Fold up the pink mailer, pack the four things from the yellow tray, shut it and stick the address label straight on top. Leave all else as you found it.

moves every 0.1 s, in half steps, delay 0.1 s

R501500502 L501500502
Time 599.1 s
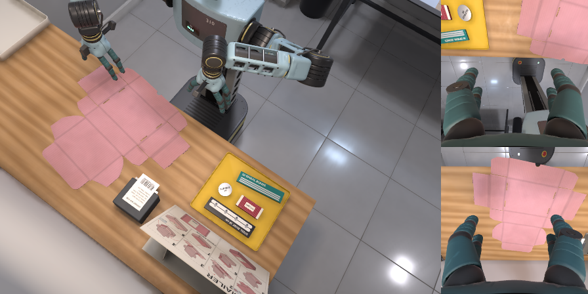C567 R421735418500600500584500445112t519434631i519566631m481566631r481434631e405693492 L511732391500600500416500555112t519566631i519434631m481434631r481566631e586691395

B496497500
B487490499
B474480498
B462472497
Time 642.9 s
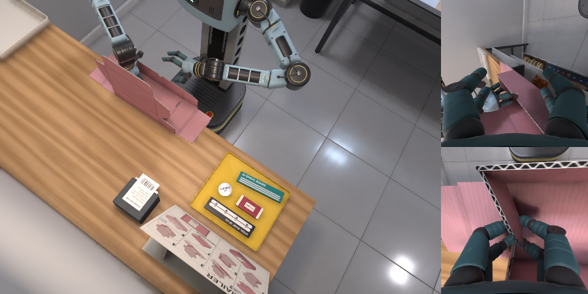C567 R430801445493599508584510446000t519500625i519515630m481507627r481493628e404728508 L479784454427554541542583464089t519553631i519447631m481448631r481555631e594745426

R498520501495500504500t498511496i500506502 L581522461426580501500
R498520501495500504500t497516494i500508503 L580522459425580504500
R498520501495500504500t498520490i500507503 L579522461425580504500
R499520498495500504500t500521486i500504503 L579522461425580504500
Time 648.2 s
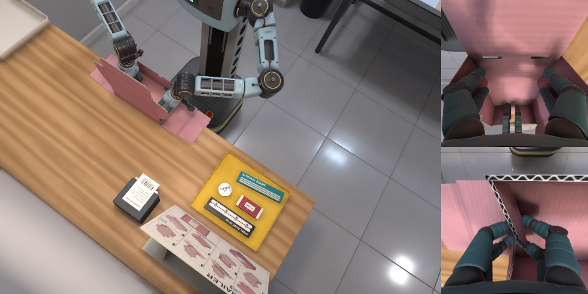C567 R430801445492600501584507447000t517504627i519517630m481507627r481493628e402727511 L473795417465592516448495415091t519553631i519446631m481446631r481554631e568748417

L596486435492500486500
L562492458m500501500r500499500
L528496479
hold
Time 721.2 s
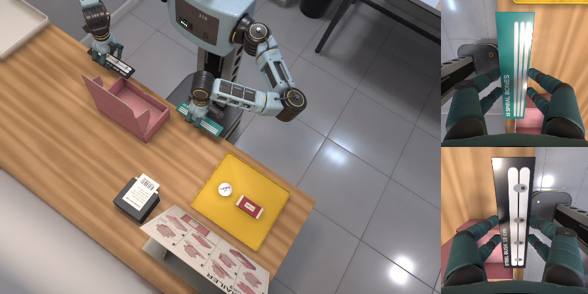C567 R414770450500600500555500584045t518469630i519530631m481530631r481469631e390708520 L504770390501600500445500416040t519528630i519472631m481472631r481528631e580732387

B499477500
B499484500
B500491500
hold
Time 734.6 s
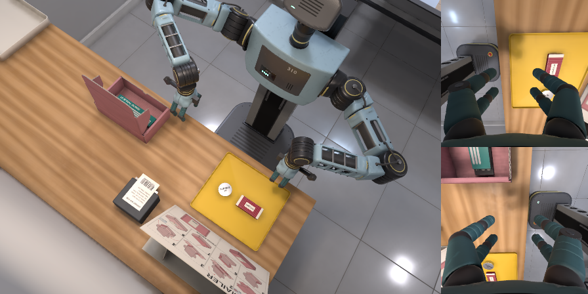C567 R494770396500600500556500583061t518461631i519539631m481539631r481462631e470708469 L583770336500600500444500417056t519536631i519464631m481464630r481536631e657731333

B499549500
B500542499
B500534499
B500527499
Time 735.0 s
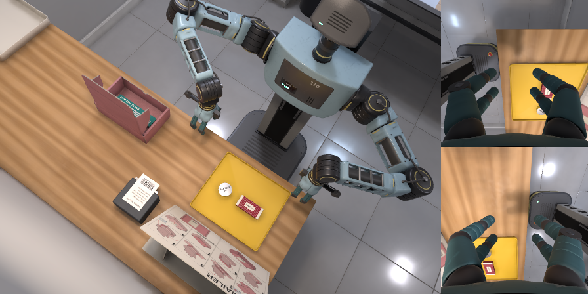C567 R512770384500600500556500583061t518461631i519539631m481539631r481462631e487708457 L600770324500600500444500417056t519536631i519464631m481464630r481536631e674731321

B500518500
B500510500
hold
hold
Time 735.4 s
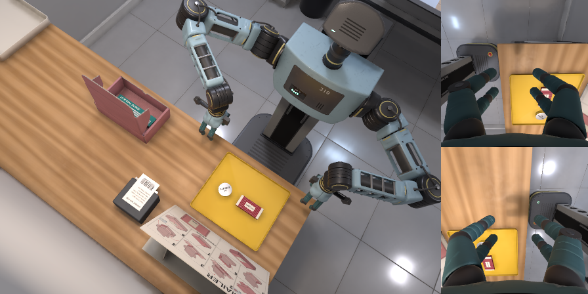C567 R519770380500600500557500582061t518461631i519539631m481539631r481462631e494708453 L607770319500600500444500417056t519536631i519464631m481464630r481536631e681731316

hold
hold
hold
L463514496t500503500i500497500m500497500r500504500
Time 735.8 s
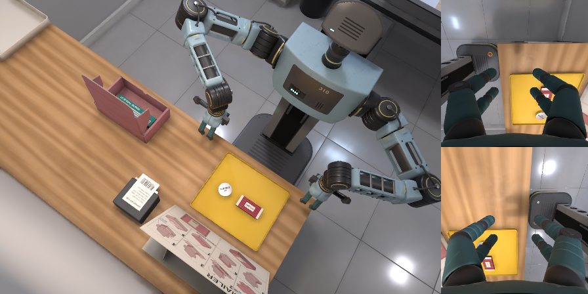C567 R518770380500600500557500582061t518461631i519539631m481539631r481462631e494708453 L606770319500600499444500417056t519536631i519464631m481464630r481536631e681731316

L423526494500498500500
L389538491
L380542491500496500500m500498501
L379544491
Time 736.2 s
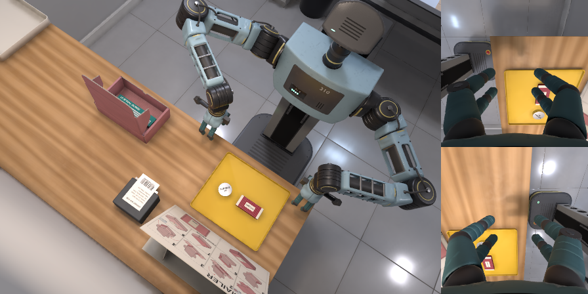C567 R518770380500600500557500582061t518461631i519539631m481539631r481462631e494708453 L597773318501600500444500417061t519539631i519462631m481462630r481539631e671733314

L381544492499496503500
L380542491
L380542491497496503500
L378542490
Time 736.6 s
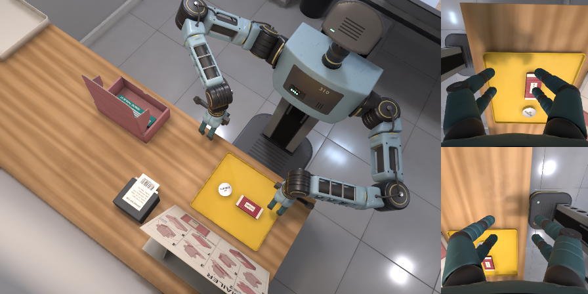C567 R518770380500600500557500582061t518461631i519539631m481539631r481462631e494708453 L577780316501600501446501416062t519539631i519461631m481460631r481540631e652736313

L385542491497496503500
L417530494
hold
hold
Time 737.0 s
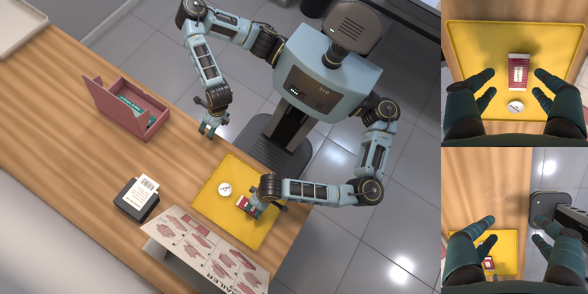C567 R518770380500600500557500582061t518461631i519539631m481539631r481462631e494708453 L559787314501600501447501415062t519539631i519461631m481460631r481540631e634738316

hold
hold
hold
L500534500500502500500
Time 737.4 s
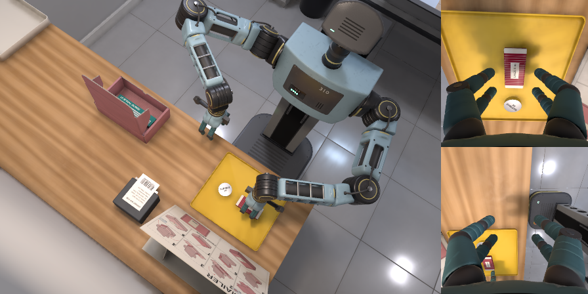C567 R518770380500600500557500582061t518461631i519539631m481539631r481462631e494708453 L557788314500600500447500415062t519539631i519461631m481460631r481540631e633738317

L501564502500504500500
L501568502
L503548501
L503526501
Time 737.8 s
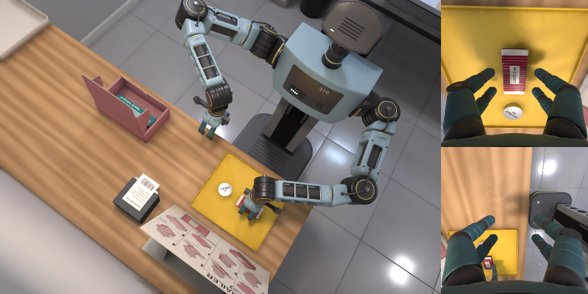C567 R518770380500600500557500582061t518461631i519539631m481539631r481462631e494708453 L557795314500600500446500416062t519539631i519461631m481460631r481540631e633741318

L503516501
L503514501
L503514501
hold
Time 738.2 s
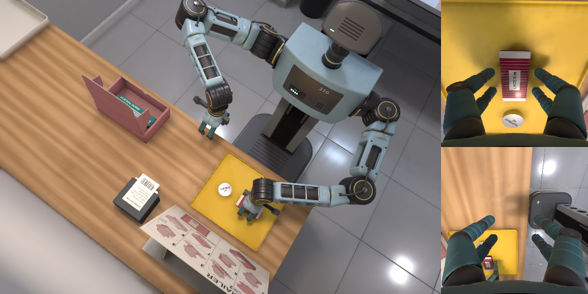C567 R518770380500600500557500582061t518461631i519539631m481539631r481462631e494708453 L557799314500600500446500416062t519539631i519461631m481460631r481540631e633743318

hold
hold
hold
Rt500503500i500496500m500496500r500504500 Lt500488500i500512501m500512500r500488500
Rt500507500i500490499m500490499r500510499 Li500513501
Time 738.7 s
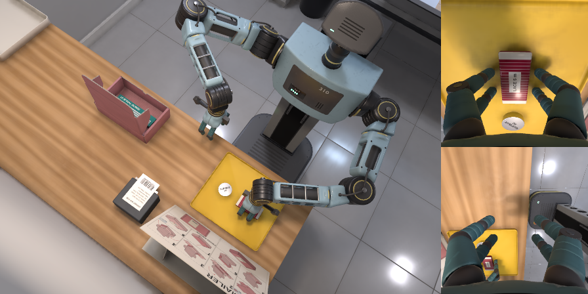C567 R518770380500600500557500582061t518461631i519539631m481539631r481462631e494708453 L557800314500600500446500416061t519539631i519461631m481460631r481539631e633743318

Rt500503500i500496500m500496500r500504500 Lt500488500m500512499r500488500
Rt500499500i500501500m500501500r500499500 Lt500499500i500502500m500502500r500498500
Lt500496499i500507498m500506499r500494499
Lt500492498i500514496m500513497r500488497
